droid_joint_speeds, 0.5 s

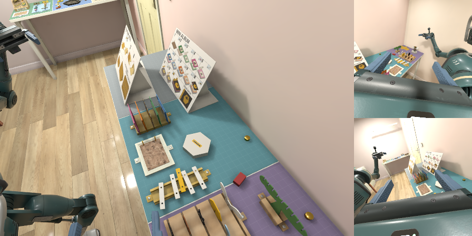R joints 45 50 3 91 -54 84 -37, 467 -289 391, 27 96 -7, 96 -27 -5, 110. L joints -6 62 65 115 -37 82 -27, 284 348 430, 45 -89 -7, -89 -45 -2, 110. Torso joints 359. Base. Camera 548 -395 711, 21 62 -75, 91 -40 -7

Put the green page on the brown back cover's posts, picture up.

[-0.01, 0.01, 0.02, 0.01, 0.01, 0.00, 0.00, 0.00, 0.00, 0.00, 0.02, 0.01, 0.00, 0.00, 0.02, 0.00, 0.000, 0.209, 0.067, 0.008]
